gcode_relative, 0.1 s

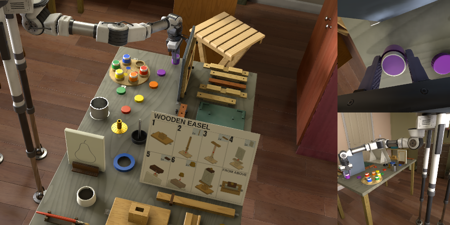R 911 54 51, 13 -7 -99, -50 -86 0, 41. Base. Camera 397 -1685 1452, 20 68 -71, 98 -20 8

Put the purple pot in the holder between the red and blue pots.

G91 G1 X-16.4 Y0.7 Z7.5 A0.0 B0.0 C0.0 S37.5
